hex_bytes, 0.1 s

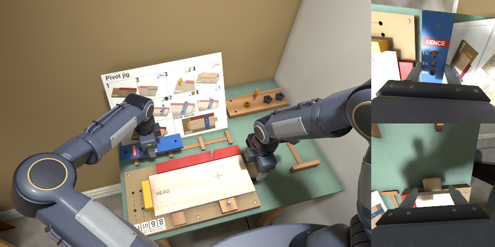R 199 741 342, 0 100 0, 23 0 -97, 80. L -154 739 421, 0 100 0, -23 0 97, 58. Base. Camera 1673, -3 82 57, 100 4 0

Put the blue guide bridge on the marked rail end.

88C7497588008008008657BA7C57C17FE8028C6911800800800
